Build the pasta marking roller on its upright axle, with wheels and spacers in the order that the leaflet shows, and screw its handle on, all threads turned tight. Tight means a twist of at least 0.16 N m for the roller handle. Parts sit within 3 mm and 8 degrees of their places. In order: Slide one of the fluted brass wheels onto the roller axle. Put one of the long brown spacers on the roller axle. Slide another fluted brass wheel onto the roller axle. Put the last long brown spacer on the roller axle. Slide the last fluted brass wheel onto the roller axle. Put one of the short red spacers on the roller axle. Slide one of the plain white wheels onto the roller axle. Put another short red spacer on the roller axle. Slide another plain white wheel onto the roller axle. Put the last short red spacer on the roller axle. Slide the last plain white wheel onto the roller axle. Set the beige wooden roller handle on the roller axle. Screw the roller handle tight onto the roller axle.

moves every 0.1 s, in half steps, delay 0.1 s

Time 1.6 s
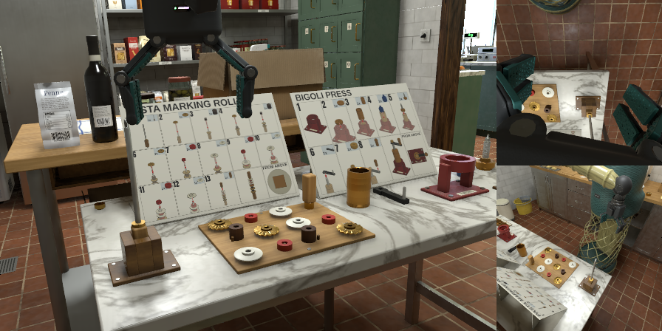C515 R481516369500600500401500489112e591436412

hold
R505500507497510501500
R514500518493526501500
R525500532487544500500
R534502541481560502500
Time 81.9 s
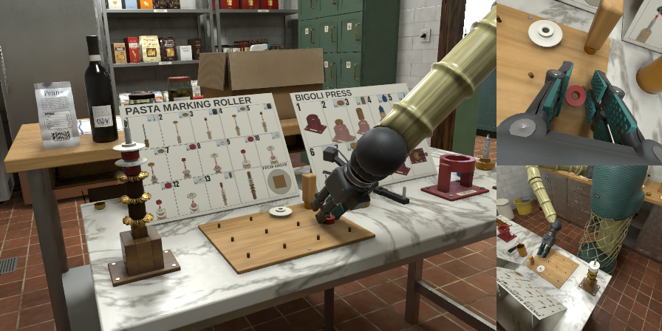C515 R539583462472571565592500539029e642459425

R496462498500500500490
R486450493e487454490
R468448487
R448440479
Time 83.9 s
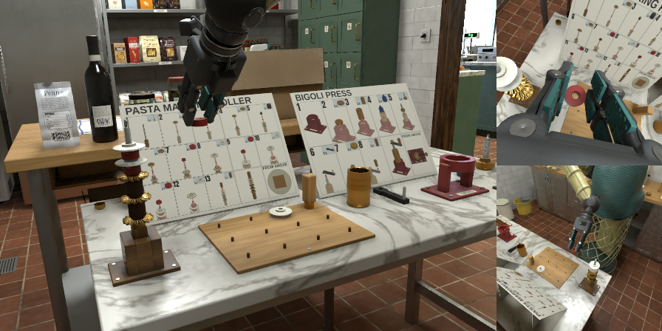C515 R472520434464571561586500551029e596417404

R419452466499496502500
R422472467
R431492469
R443510475
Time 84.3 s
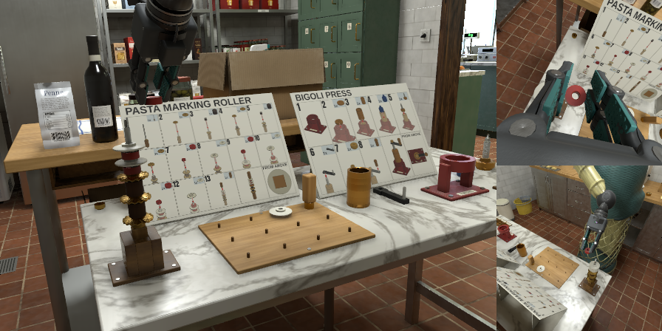C515 R455510426463571560585500553029e584416398

R458518482
R480514491
R495504497
hold
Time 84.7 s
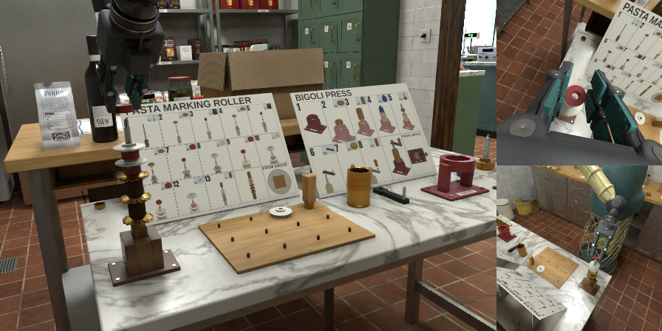C515 R445513422463571560585500553029e575420396

hold
hold
hold
R502500501
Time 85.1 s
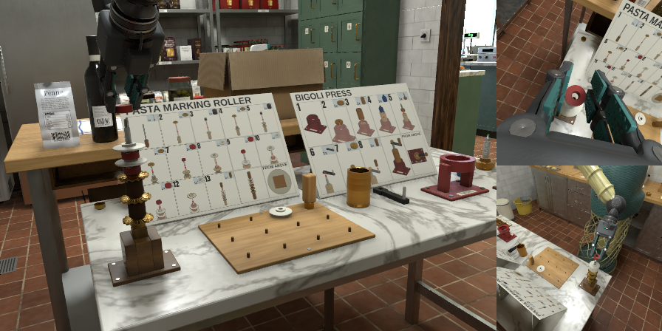C515 R445513422462571560585500553029e575420396

hold
R502502501
hold
hold
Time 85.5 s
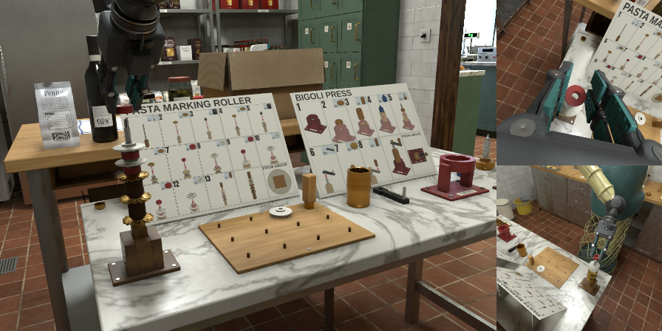C515 R446513422462571560585500553029e575420396

hold
R501506498
R501514498
R499520497
R499520497
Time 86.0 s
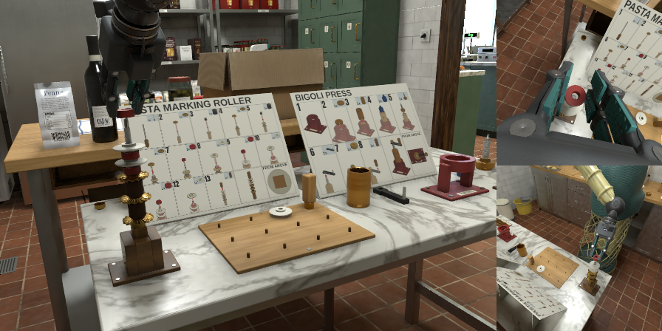C515 R446515422462571560585500553029e575420396

R501526498e488506497
R500532500e487510498
R500534500
R500532500
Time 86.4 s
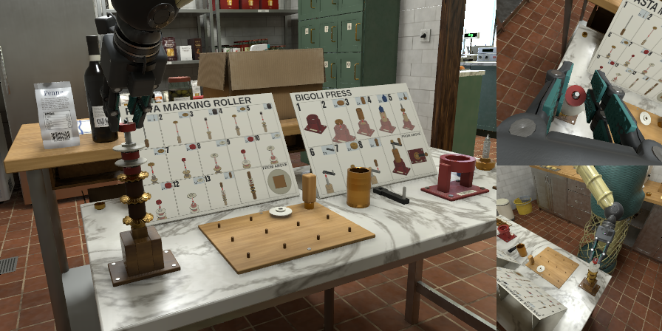C515 R446521422462571560585500553029e573422396

R500522500
R500508500500500500513
hold
hold
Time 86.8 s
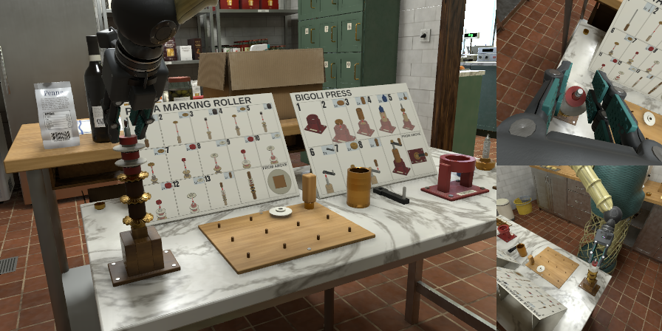C515 R445525422462571560585500553040e572425397

hold
R504500495500500500523
R516494476
R528486456
